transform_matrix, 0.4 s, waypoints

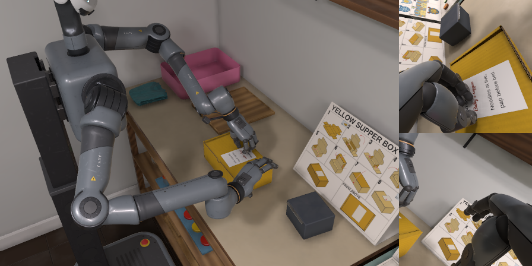R 449 -403 180, 66 24 -71, 67 24 70, 96, tips 17 -13 122, 29 106 123, 6 107 125, -18 107 121. L 534 -166 105, 17 17 -97, -32 94 11, 16, tips 17 -30 124, 25 -63 125, 6 -63 124, -14 -64 121. Base. Camera -108 -1217 1123, 32 73 -61, 89 -45 -6
right matrix: -0.336 0.674 0.658 0.449 0.942 0.235 0.240 -0.403 0.008 0.700 -0.714 0.180; gripper: 0.096; thumb: 0.017 -0.013 0.122; index: 0.029 0.106 0.123; middle: 0.006 0.107 0.125; ring: -0.018 0.107 0.121
left matrix: -0.934 -0.316 0.166 0.534 -0.288 0.942 0.173 -0.166 -0.211 0.114 -0.971 0.105; gripper: 0.016; thumb: 0.017 -0.030 0.124; index: 0.025 -0.063 0.125; middle: 0.006 -0.063 0.124; ring: -0.014 -0.064 0.121
base: 0.000 0.000 0.000

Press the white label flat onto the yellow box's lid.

right matrix: -0.336 0.674 0.658 0.449 0.942 0.235 0.240 -0.403 0.007 0.700 -0.714 0.180; index: 0.029 0.106 0.124; middle: 0.006 0.107 0.124
left matrix: -0.934 -0.317 0.165 0.511 -0.288 0.942 0.174 -0.166 -0.211 0.115 -0.971 0.102; gripper: 0.017; index: 0.025 -0.063 0.124; middle: 0.006 -0.063 0.125
